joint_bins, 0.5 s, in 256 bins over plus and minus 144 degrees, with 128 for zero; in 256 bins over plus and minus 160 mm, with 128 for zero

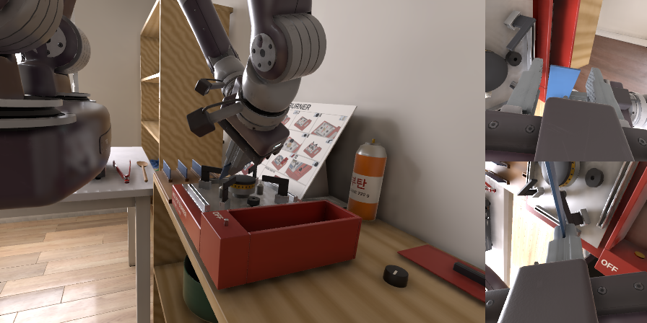R joints 6 4 48 111 72 45 -95, 343 -68 153, 6 67 -74, 43 -69 -59, 2. L joints -7 5 53 92 79 48 -59, 424 -19 195, 13 -75 -64, -6 -65 75, 55. Torso joints 717. Base. Camera 158 -492 262, 41 88 -22, 91 -41 7

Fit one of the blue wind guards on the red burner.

129 129 128 128 128 128 127 1 128 128 128 128 128 128 128 150 128 128 128 128
